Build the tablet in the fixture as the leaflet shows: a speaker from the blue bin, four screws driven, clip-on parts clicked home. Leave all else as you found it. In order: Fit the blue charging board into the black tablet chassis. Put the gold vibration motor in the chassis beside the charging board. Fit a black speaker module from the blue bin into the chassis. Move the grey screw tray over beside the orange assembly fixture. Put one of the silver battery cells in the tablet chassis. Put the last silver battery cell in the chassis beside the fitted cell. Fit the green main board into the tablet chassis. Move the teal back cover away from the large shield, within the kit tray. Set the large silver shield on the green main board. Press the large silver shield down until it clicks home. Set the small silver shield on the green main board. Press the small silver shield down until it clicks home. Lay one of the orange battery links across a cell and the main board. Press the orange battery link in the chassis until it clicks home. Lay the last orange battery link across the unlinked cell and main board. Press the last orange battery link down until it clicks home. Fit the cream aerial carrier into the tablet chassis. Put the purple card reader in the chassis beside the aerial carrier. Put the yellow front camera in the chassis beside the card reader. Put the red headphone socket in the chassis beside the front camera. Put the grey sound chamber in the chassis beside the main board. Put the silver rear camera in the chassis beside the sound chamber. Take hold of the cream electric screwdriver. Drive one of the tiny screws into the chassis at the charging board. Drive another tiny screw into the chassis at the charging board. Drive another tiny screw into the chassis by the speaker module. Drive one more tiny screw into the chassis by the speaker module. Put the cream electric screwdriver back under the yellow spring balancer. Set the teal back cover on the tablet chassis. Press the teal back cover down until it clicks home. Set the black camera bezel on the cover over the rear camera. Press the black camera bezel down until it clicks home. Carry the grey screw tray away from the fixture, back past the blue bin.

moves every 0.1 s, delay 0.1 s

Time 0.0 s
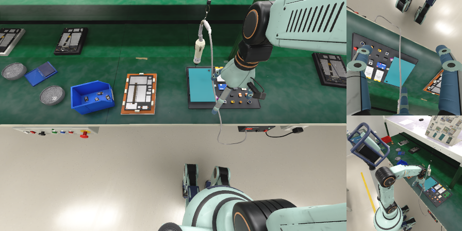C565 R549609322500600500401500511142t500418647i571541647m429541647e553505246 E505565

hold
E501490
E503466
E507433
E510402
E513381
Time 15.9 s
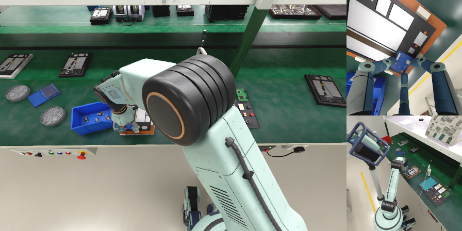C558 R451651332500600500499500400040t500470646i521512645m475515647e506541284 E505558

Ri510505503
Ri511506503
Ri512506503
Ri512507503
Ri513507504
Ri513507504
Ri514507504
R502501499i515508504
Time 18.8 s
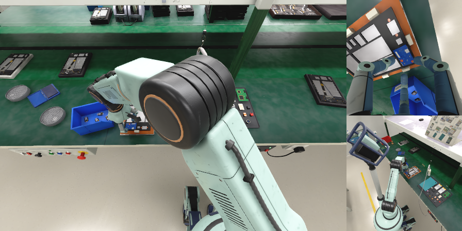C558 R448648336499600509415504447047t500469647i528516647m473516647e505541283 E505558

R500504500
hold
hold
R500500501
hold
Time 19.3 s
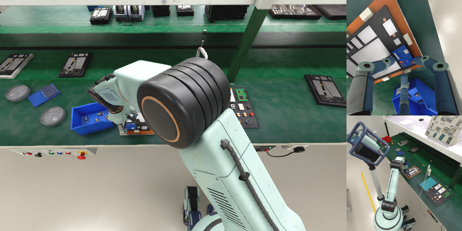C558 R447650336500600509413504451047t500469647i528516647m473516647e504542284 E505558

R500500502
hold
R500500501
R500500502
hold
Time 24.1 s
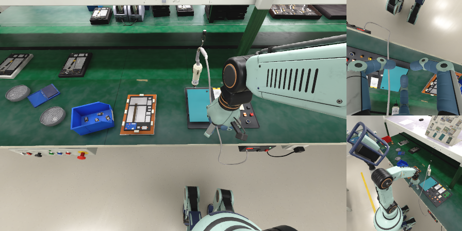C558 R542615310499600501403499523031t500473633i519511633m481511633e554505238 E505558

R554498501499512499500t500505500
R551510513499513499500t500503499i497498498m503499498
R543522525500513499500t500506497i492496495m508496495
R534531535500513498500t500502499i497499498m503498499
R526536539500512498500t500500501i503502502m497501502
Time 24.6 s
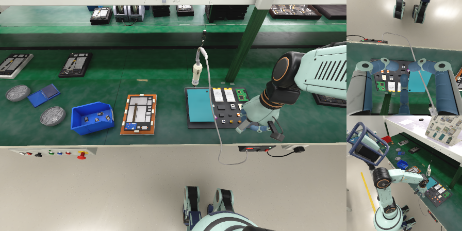C558 R569617312498600500411498546021t500480631i515508631m485509631e553506242 E505558

R522538540500512499500
R522539540500513499500m497502502
R521539538501513499500
R517539531501511499500
R511537521501508500500
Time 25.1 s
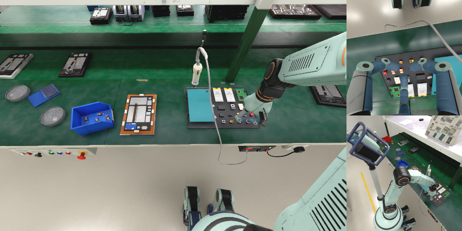C558 R582637332500600499424500565025t500480632i517510633m483510633e561517271 E505558

R505530512501505500500
R502520505
R500511501
R500505500
R500501500
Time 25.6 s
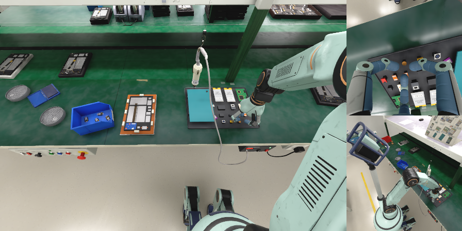C558 R585650338500600500430500571025t500480632i517510633m483510633e565525282 E505558

hold
hold
hold
R500504500t500502500i499499499m501499499
R500508500t500504499i496497498m504497498
R500510500t500501500i499499500m501499500
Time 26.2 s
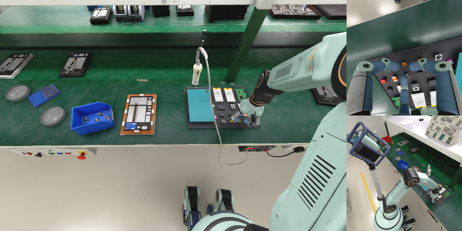C558 R585652338500600500430500571023t500481632i517510632m483510632e566525283 E505558

R500508500t500502499i497498498m503498498
R500506500t500499500i500500501m500500501
R500505500t500502499i497499499m503499499
R500504500t500502501i499499501m501500501
R500503500t500501500i498499499m502499499
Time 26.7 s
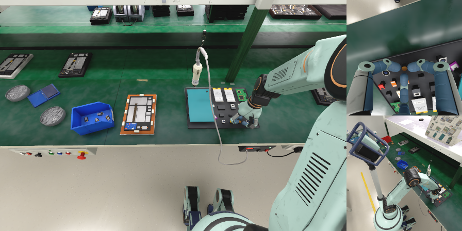C558 R585656338500600500430500571017t500483631i514508632m486508632e566527285 E505558

Rt500501501i500500501m500500501
Rt500501499i498499499m502499499
Rt500504501i497498501m503498501
Rt500504501
Rt500504501i497498501m503498501
Rt500505500i496498500m504498500
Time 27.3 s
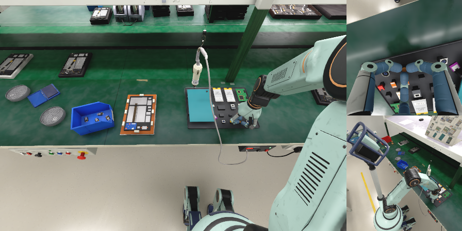C558 R585656338500600500430500571010t500487633i511506632m489506632e566527285 E505558

Rt500505500i496498500m504498500
Rt500501498i498499498m502499498
Rt500503497i495497496m505497496
hold
hold
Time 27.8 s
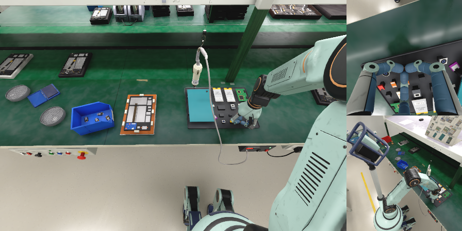C558 R585656338500600500430500571006t500489633i510505633m490506633e566527285 E505558

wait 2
R500500500
R500499500
R500498500
R500497500
R500495500
R500493500
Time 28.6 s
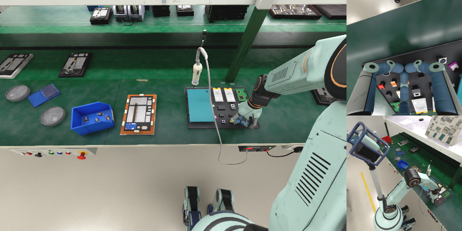C558 R585655338500600500430500571006t500489633i510505633m490506633e566527285 E505558

R500492500
R500490500
R500490500
R500493500
hold
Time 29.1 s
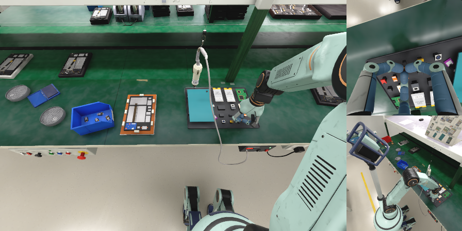C558 R585651338500600500430500571006t500489633i510505633m490506633e565525282 E505558

hold
hold
hold
R495488497500499500500
R487476492
R473471483500498500500
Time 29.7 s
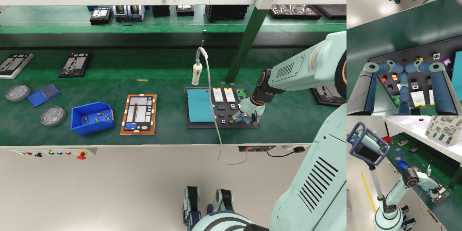C558 R584648337500600500429500571006t500489633i510505633m490506633e564523280 E505558

R462471475500497500500
R455470471500497500500
R454471470499497500500
R454471470499497501500
R453473471499497501500
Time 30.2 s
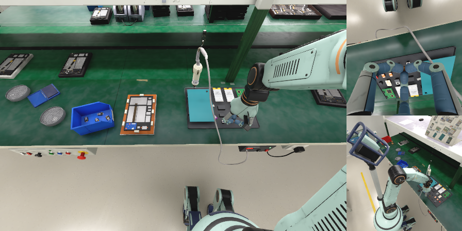C558 R564632325501600501426500567006t500489633i510505633m490506633e555511261 E505558

R449478475499497501500
R445485482499497501500
R441495491499497501500
R440505500499497501500
R439513508499496501500
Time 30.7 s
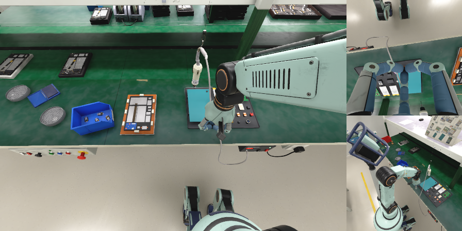C558 R536622315501600500422500563006t500489633i510505633m490506633e553507248 E505558

R441518513500497501500
R440520515500497502500
R441520515500497502500
R441521514500497501500
R442521514500497501500
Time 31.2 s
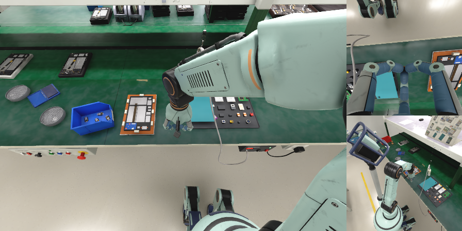C558 R504631321501600500419501558006t500489633i510505633m490506633e541514265 E505558

R441521515501497501500
R442520515501497502500
R442521514500496502500
R445522513500497501500
R459525510501498501500
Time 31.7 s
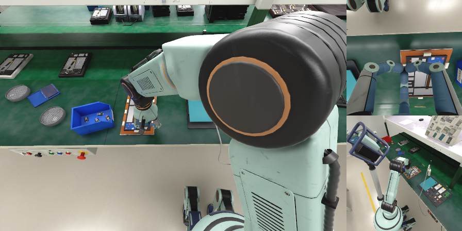C558 R473641330500600500415501553006t500489633i510505633m490506633e521528279 E505558

R475526507501498501500
R488522503
R496515501
R499507501
hold
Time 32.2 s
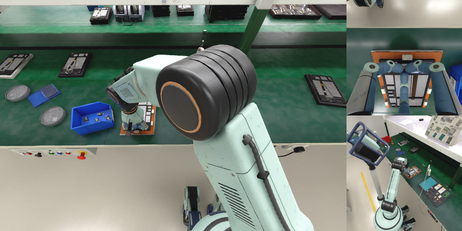C558 R461653333500600500414500551006t500489633i510505633m490506633e511538285 E505558

hold
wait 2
R500501500
R500502500
R500503500
R500503500
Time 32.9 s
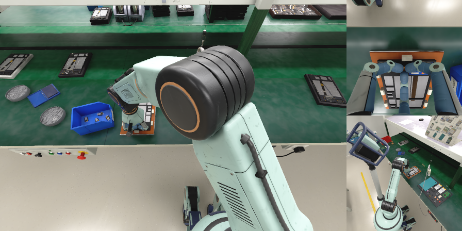C558 R461654333500600500414500551006t500489633i510505633m490506633e511539285 E505558

hold
R500501500
R500501500
R500502500
R500502500
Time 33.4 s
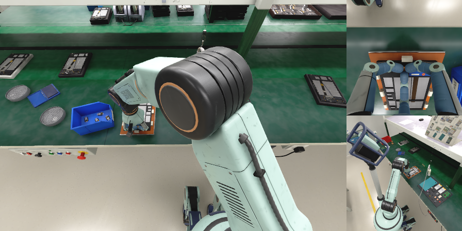C558 R461655333500600500414500551006t500489633i510505633m490506633e510539286 E505558

R500502500
hold
Rt500502499i496498497m504498497
Rt500501500i499499499m501499499
Rt500499500i501501500m499501500
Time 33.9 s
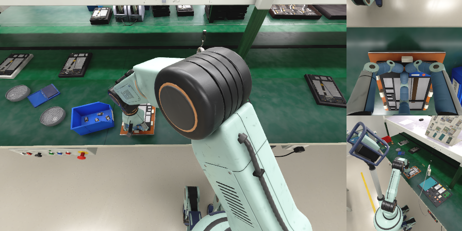C558 R460655333500600500414500551006t500489633i510505633m490506633e510539286 E505558

Rt500496500i503502500m497502500
Rt500494500i505503500m495503500
hold
hold
Rt500498501m498501501
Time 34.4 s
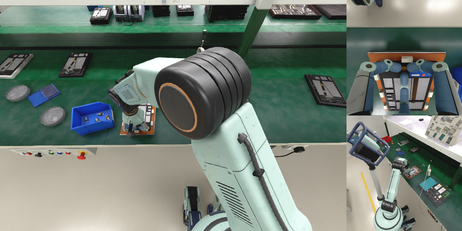C558 R460655333500600500414500551016t500484632i514508632m486508632e510539286 E505558

hold
Ri501501501
hold
Rm498501501
Rt500498501i501500501
hold
R500500501
R500498501t500499502
R500495500m500500501
R500492500t500501500m501499500
R500490500i499500500
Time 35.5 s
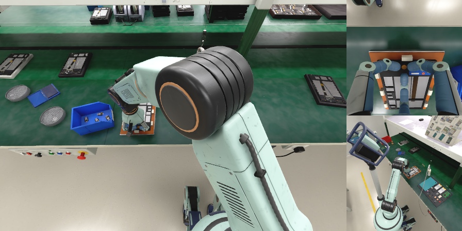C558 R461654333500600500414500551019t500482634i515508633m485509633e511539285 E505558

R500490500
R500493500t500501499i499500499
hold
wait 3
Rt500498502i503501503m498501502
Rt500484511i514508511m486508510
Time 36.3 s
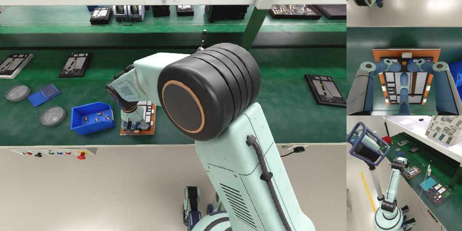C558 R461650333500600500414500551017t500484633i514508632m485508633e512537284 E505558

Rt500462516i535520517m466520516
Rt500444511i544526512m456526512
Rt500453502i539523503m461523503
Rt500472497i526515497m474515497
hold
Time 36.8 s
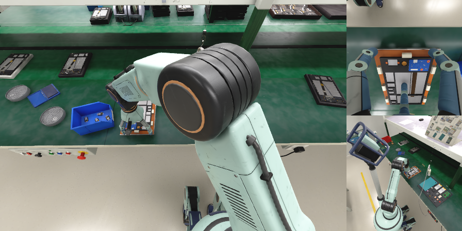C558 R461650333500600500414500551131t500424648i562536649m438536649e512537284 E505558

hold
hold
R502486500t500513501i490494500m510494500
R507472500t500514500
R523465501i491495499m509495499
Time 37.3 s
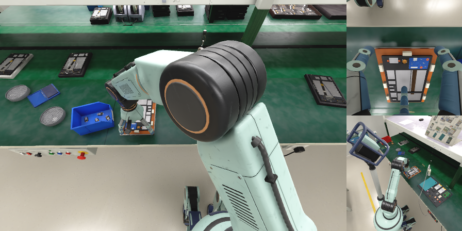C558 R461646333500600500414500551133t500426648i564537648m436537647e513536284 E505558

R540465502t500506499i492495499m508495499
R551469502t500505500i491495500m509494500
R553474502t500505500i490494500m510494500
R545479501t500506500i490494500m511494500
R533485501t500507500i490494500m510494500
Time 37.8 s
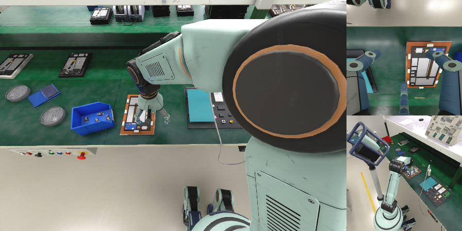C558 R484630334499600501414499551103t500437647i550529647m450529647e528523276 E505558

R517493501t500508500i490494500m510494500
Rt500508500i490494500m510494500
Rt500508500i490494500m511494500
R500500500t500508500i489494500m511494500
Rt500510500i489494500m511494500
